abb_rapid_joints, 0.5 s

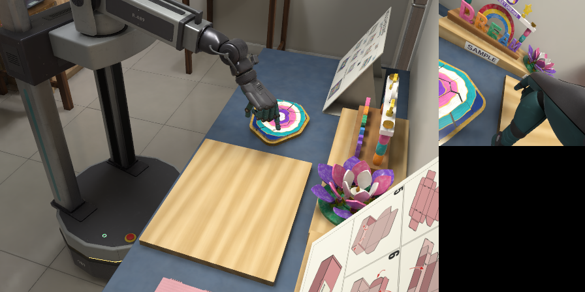R joints -4 79 30 -9 -43 15, 660 35 912, -1 0 -100, 99 -11 -1, 65, tips 15 -10 122, 16 103 119, 6 36 86, -8 32 78, -18 32 70. Torso joints 709. Base. Camera 1160 -957 1682, -44 65 -62, 83 56 0
MoveAbsJ [-3.7,79.1,30.4,-9.0,-43.4,14.8], vmax, fine, tool0;
g_MoveTo 64.6;
Set_thumb [14.8,-9.9,122.0];
Set_index [15.6,103.0,118.7];
Set_middle [6.5,36.5,86.4];
Set_ring [-8.4,31.7,78.1];
Set_little [-18.0,32.3,70.1];
Set_torso [709.5];
Set_base [0.0,0.0,0.0];

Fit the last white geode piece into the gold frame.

Stop;
